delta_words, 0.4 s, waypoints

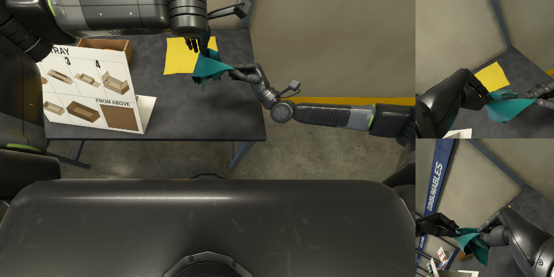R 88 386 421, -97 -8 23, 24 -7 97, 0, tips 14 43 124, 25 48 125, 2 48 126, -13 46 122, -28 49 109. L -10 325 445, 10 98 18, 9 17 -98, 0, tips 12 -37 125, 17 -51 126, 4 -52 126, -13 -47 122, -28 -49 109. Base. Head 0 66. Camera 574, 0 92 39, 100 0 0

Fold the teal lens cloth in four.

R right 26 up 20 near 1 ccw 5 tipright 12t504520492i495488495m502493496r500501500l500501500 L left 12 down 23 near 2 tipaway 1 tipright 5 open 13t503509499i504487500m500485499r499482501l499479501 B500500500
